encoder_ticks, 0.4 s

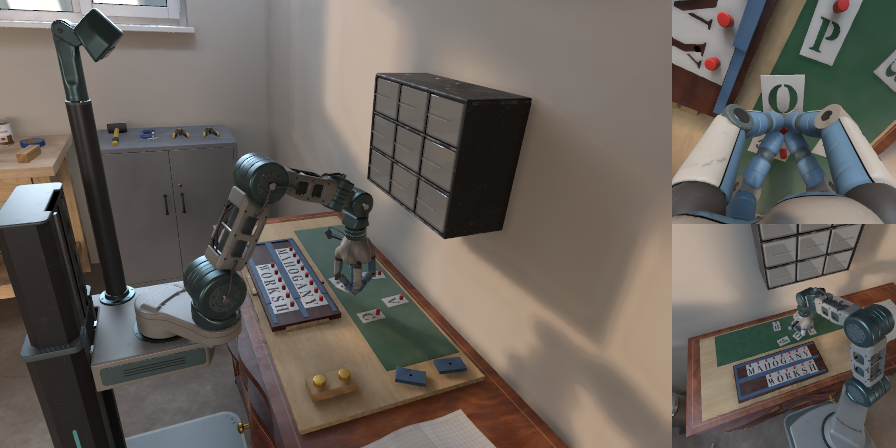R joints 47 -60 20 99 2 58 29, 570 -34 78, 6 0 -100, 96 -29 6, 7, tips 0 -13 157, 13 0 157, 0 13 158, -13 0 157. Torso joints 510. Base. Camera 91 -989 775, 36 83 -43, 93 -37 4
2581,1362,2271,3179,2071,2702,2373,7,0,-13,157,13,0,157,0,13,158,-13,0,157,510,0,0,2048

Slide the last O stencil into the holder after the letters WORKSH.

2632,1299,2200,3278,2058,2685,2206,0,0,-6,153,1,0,151,0,1,151,-1,0,151,510,0,0,2048
